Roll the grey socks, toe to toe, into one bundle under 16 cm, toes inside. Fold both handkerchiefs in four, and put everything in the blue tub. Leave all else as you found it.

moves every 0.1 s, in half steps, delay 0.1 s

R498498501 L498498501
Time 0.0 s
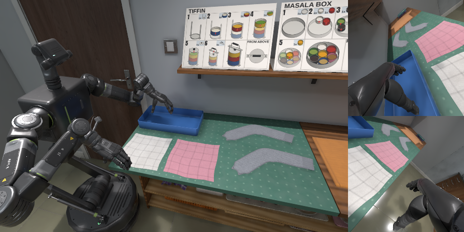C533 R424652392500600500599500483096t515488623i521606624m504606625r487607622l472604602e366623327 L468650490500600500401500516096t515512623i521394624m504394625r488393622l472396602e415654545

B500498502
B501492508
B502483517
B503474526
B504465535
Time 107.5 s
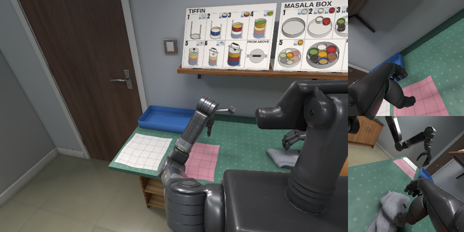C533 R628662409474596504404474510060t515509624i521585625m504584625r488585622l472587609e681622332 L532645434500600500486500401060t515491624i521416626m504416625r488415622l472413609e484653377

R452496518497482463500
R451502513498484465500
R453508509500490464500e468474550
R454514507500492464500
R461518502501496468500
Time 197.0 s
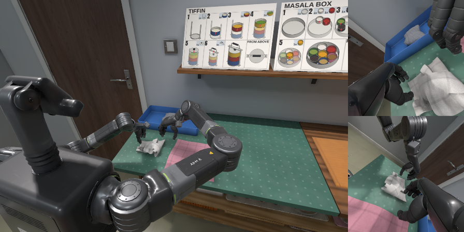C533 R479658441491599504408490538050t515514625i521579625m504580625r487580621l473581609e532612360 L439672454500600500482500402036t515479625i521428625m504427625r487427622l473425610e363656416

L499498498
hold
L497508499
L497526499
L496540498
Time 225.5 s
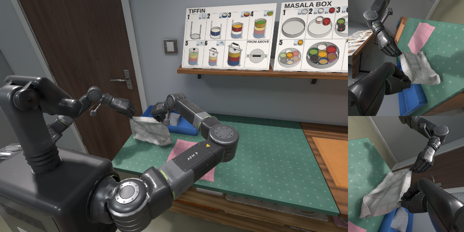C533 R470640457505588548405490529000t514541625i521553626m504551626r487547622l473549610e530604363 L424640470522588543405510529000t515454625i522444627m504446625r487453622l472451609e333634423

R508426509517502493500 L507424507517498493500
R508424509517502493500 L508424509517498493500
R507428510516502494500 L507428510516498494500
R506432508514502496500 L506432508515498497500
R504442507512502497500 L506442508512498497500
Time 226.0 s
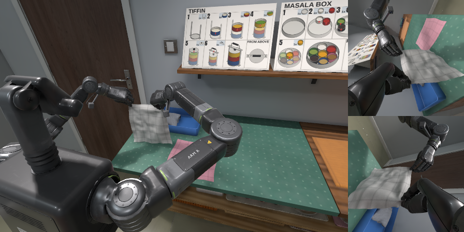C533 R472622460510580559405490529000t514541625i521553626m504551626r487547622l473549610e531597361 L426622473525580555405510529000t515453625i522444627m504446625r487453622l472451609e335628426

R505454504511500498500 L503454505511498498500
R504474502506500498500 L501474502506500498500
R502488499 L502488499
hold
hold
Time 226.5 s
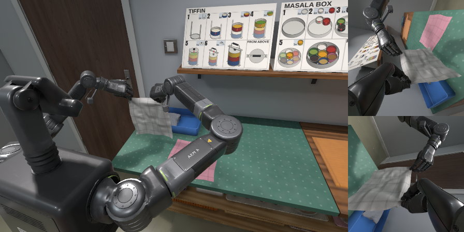C533 R473615461511576564405490529000t514541625i521553626m504551626r487547622l473549610e530594361 L427615475526576559405510529000t515453625i522444627m504446625r487453622l472451609e337624428

hold
hold
hold
L496498498
hold
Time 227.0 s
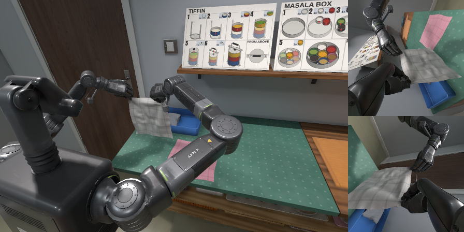C533 R473615461511576564405490529000t514541625i521553626m504551626r487547622l473549610e530594361 L427615475526576559405510529000t515453625i522444627m504446625r487453622l472451609e337624428

hold
L499498498
hold
hold
hold
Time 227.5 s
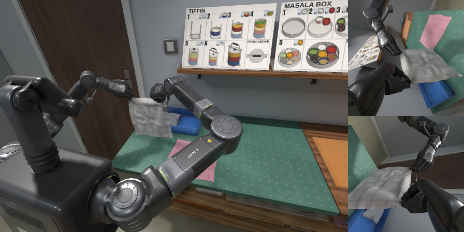C533 R473615461511576564405490529000t514541625i521553626m504551626r487547622l473549610e531594361 L427615475526576559405510529000t515453625i522444627m504446625r487453622l472451609e337624428

hold
hold
hold
hold
hold
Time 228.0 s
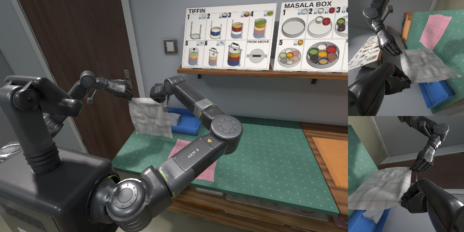C533 R473615461511576564405490529000t514541625i521553626m504551626r487547622l473549610e530594361 L427615475526576559405510529000t515453625i522444627m504446625r487453622l472451609e337624428

hold
hold
hold
hold
hold
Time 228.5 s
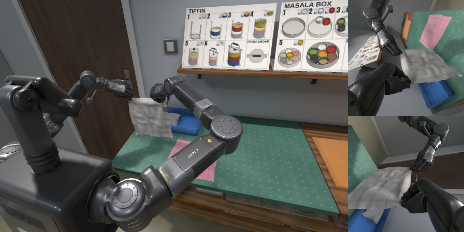C533 R473615461511576564405490529000t514541625i521553626m504551626r487547622l473549610e530594361 L427615475526576559405510529000t515453625i522444627m504446625r487453622l472451609e337624428

hold
hold
hold
hold
hold
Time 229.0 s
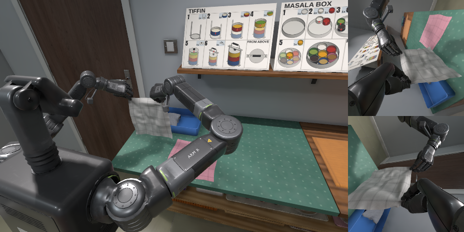C533 R473615461511576564405490529000t514541625i521553626m504551626r487547622l473549610e531594361 L427615475526576559405510529000t515453625i522444627m504446625r487453622l472451609e337624428

hold
hold
hold
R503510515e492498510 L503502515
R504524531e486508522 L505510530
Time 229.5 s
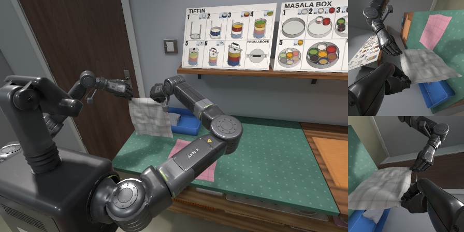C533 R473615461511576564405490529000t514541625i521553626m504551626r487547622l473549610e531594361 L427615475526576559405510529000t515453625i522444627m504446625r487453622l472451609e337624428

R503536534 L505518533
R500542519 L500524519500498500500
R494536492 L493526490
R490530466 L487528463
R488526453 L484528451502500499500
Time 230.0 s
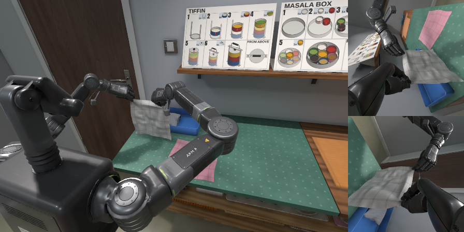C533 R473623466511576563405490529000t514541625i521553626m504551626r487547622l473549610e529598364 L427620480525577559405510528000t515453625i522444627m504446625r487453622l472451609e338626427

R487528451 L486526449
R485530452 L484528451
R485528452e517500475 L485528452
R485526452 L484526451
R486524449 L485526448498500501500
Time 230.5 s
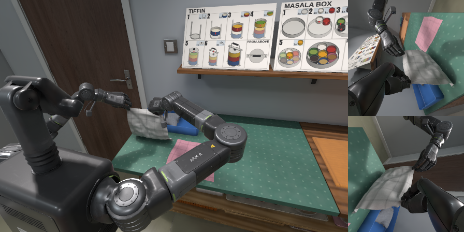C533 R469631454511576564405490529000t514541625i521553626m504551626r487547622l473549610e534599357 L423628467526576560405510528000t514452624i522444627m504446625r487453622l472451609e329632422

R486526449498500501500 L486526449
R487528451496500501500 L486528449496500501500
R487528451494500502500 L485526452494500502500
R485526452494498502500 L485526452492502503500
R485526452492498503500 L485528452492502503500
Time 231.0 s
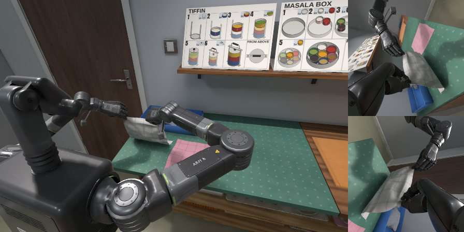C533 R466638442511578562405490529000t514541625i521553626m504551626r487547622l473549610e537601351 L420635455525578558405510528000t514452624i522444627m504447624r487453622l472451609e322636417

R486528454489500502500 L485528452489502502500
R487528456488500503500e507502486 L486530454488500503500
R487530456486498504500 L486530457486500504500
R487530456484498506500 L487532456484502506500
R487532458482498505500 L487534458483502507500
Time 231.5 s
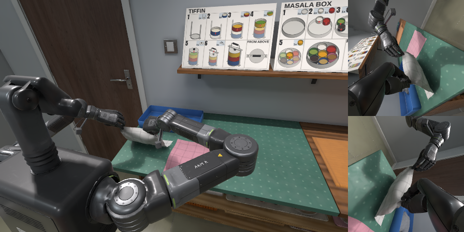C533 R463646431508583555405490529000t514541625i521553626m504551626r487547622l473549610e539603347 L416643444524583550405510528000t514452624i522444627m504447624r487453622l472451609e316637413

R488528464482498505500 L490530463482502505500
R492524469484498506500 L492524469484502506500t504477490
R496514479491498504500 L494512480491502504500
R498504489496500501500
hold
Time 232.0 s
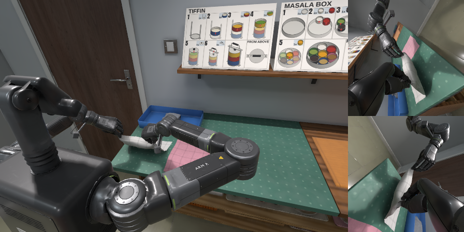C533 R461652424504590544405490529000t514541625i521553626m504551626r487547622l473549610e540605346 L414649436521589540405510528000t514452624i522444627m504447624r487453622l472451609e314638410

hold
hold
hold
hold
hold
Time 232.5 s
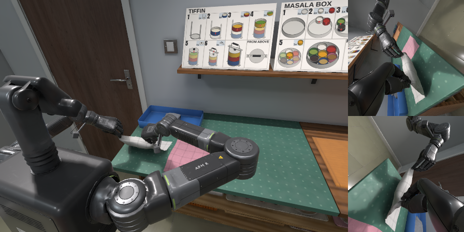C533 R460652424504590544405490529000t514541625i521553626m504551626r487547622l473549610e540605346 L414649437521590539405510528000t514452624i522444627m504447624r487453622l472451609e314638410

R500520500491498504500 L500520500488500503500
R501540502478496507500 L501540504477502505500
R506548516471496510500 L505550518469504508500
R509536528472498509500 L510542534471504507500
R512526540476498507500 L515530548476502507500
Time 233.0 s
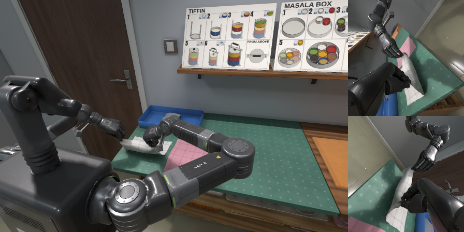C533 R461659425499595531405490528000t514541625i521553626m504551626r487547622l473549610e538607349 L415656438518595525405510528000t514452624i522444627m504447624r487453622l472451609e316640411

R513520542480498506500e475512543 L517522551480502506500
R514516543483498507500 L517516551483502507500
R514518543484498506500 L516520549484502506500
R513520542486498504500 L516524549486502504500
R512524540488500503500 L516528549488500503500
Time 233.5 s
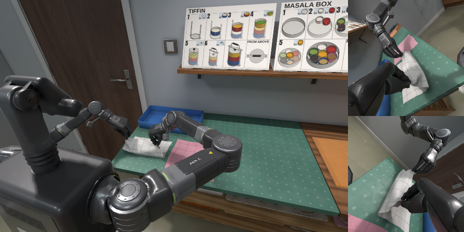C533 R464665436494599515405490528000t514541625i521553626m504551626r487547622l473549610e533612359 L418663450513599508405510529000t513451624i522444627m504447624r487453622l472451609e327642417

R512526540489500502500 L514532546491500504500
R513530537491500501500 L513536544492500503500
R512534536492498503500 L512540540492500503500
R509536532494500502500 L511540538492500503500
R509532528494500502500 L510534529
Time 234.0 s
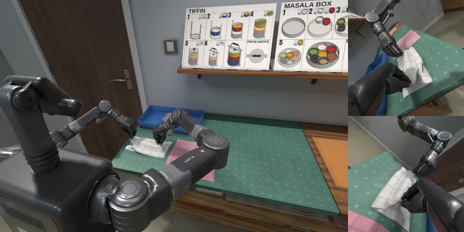C533 R467673445491599506405489528000t514541625i521553626m504551626r487547622l473549610e525618367 L422672461511599499405511528000t513450623i522444627m504447624r487453622l472451609e338643421

R506524520 L508528523497500502500
R505512511 L503516512
hold
hold
R499498498500500500500
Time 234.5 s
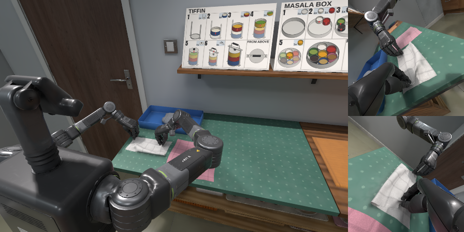C533 R468677449490599504405490529000t514541625i521553626m504551626r487547622l473549610e521621371 L423677466510599497405510528000t513450623i522444627m504447624r487453622l472451609e344643422

hold
hold
hold
R501496497i499484494 Lt504480491r500499500
Rt503515494i500492497m500499499r499506501l498505500 L502496499t503494497i499507497m500495500r499490502l498491503
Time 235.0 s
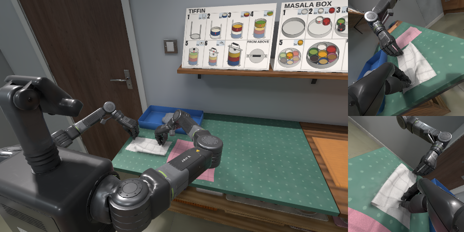C533 R468677449490599503405490529000t514541625i521553626m504551626r487547622l473549610e521621371 L423677466510599497404510528000t513450623i522444627m504447624r487453622l472451609e344643422

R501494497t501495499i500508500m500512500r499514501l497518501 L502494499t501523503i499485500m500479502r499475502l497477504
Rt501482499i499517500m500516499r499522500l498522500 Lt502537502i499474500m500468501r498467501l499467501
R499494498t501479500i499520499m500515499r500516499l501519499 L499494498t503542500i499470498r500472499l503472497
R499492498i499514499m500512500r501509499e498490504 L499492498t501527498m500485499r502485498l503483497
R501472497499504498500t500494500i500505499r501506500 L504472502500502500500t500512498i500492498r502492498l502492498
